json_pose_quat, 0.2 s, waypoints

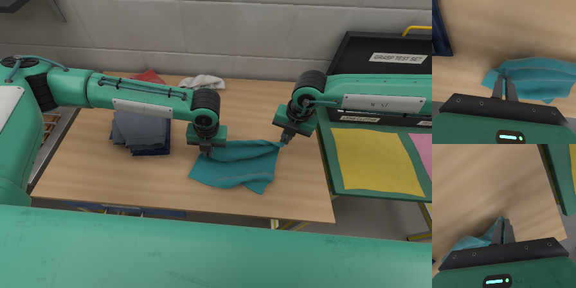R 513 -186 889, -1 0 -100, -37 -93 1, 4. L 455 60 869, 0 0 -100, -1 -100 0, 7. Base. Head 5 57. Camera 125 6 1437, 54 5 -84, 9 -100 0
{"right": {"position": [0.513, -0.186, 0.889], "rotation": [0.002, 0.982, -0.187, -0.003], "gripper": 0.004}, "left": {"position": [0.455, 0.060, 0.869], "rotation": [0.000, 1.000, -0.004, -0.001], "gripper": 0.007}, "base": [0.000, 0.000, 0.000], "head": [0.086, 0.996]}

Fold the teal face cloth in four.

{"right": {"position": [0.544, -0.182, 0.874], "rotation": [0.001, 0.985, -0.174, 0.000], "gripper": 0.000}, "left": {"position": [0.478, 0.061, 0.856], "rotation": [0.001, 1.000, -0.004, 0.000]}}
